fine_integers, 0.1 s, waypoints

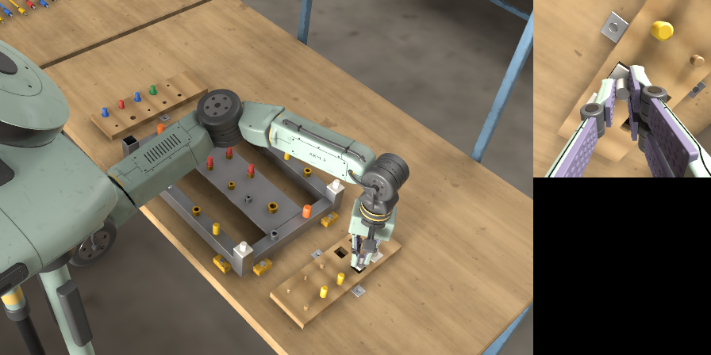R 634 -407 60, 0 0 -100, -49 87 0, 12. Base. Camera -139 -736 1146, 54 42 -73, 67 -74 6
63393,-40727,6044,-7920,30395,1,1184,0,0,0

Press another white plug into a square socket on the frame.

65022,-34494,10646,-7711,30448,14,0,-7,29,1
